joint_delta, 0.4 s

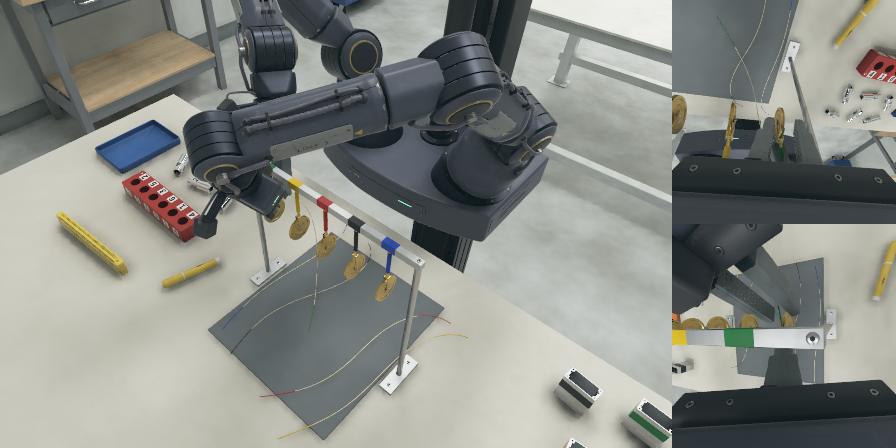R joints 19 32 59 110 -51 49 -116, 443 -18 1090, 28 33 -90, 5 -94 -33, 0. L joints -14 54 17 56 -8 95 -138, 496 -12 1089, -41 -22 -89, 21 -97 15, 23. Torso joints 576. Base. Camera 845 476 1654, -51 -47 -72, -68 73 0

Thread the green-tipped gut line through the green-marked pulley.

R501500501500501501499520 L500500500500500500500477 B500500500
